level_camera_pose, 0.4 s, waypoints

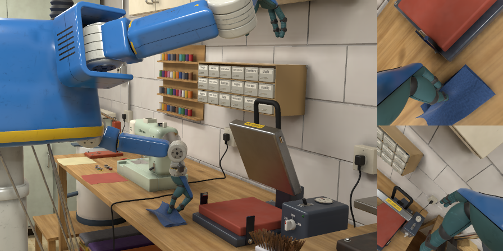R 218 -70 1449, 0 100 0, 88 0 47, 96, tips 15 -12 123, 21 106 124, 4 106 125. L -47 564 1700, -50 83 -25, -73 -56 -39, 0, tips 15 -37 126, 21 -51 126, 4 -49 126. Camera 1346, 0 14 99, 100 -2 0
R555482612500600500588500547096t500500500i500500500m500500500 L488641675450583475427444461000t500500500i500500500m500500500

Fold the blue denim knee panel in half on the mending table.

R554482612500600500588500547096 L489640675449582474428442462039t500520499i500475500m500476500
